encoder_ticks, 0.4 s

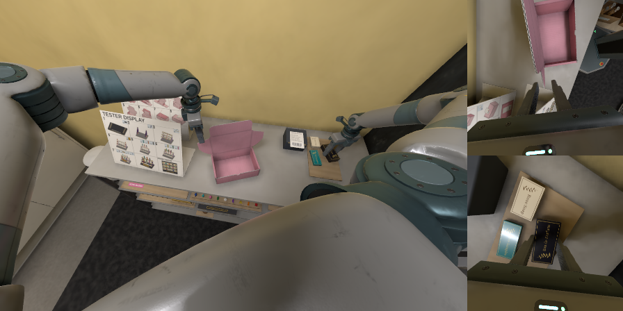R joints 67 85 -122 75 106 -37 0, 323 -759 894, 0 -1 -100, -28 -96 1, 55. L joints 93 1 -110 83 96 -71 -23, 587 -97 1104, 0 0 -100, -97 23 0, 34. Torso joints 940. Base. Head -26 57. Camera 117 -34 1655, 48 -23 -84, -44 -90 0
2814,3011,664,2903,3252,1622,2047,55,3108,2059,799,2991,3138,1243,1790,34,940,0,0,2048,1754,2700

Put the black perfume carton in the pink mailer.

2861,3064,698,2960,3181,1553,2087,51,3108,2060,799,2994,3138,1243,1792,34,941,0,0,2048,1754,2700
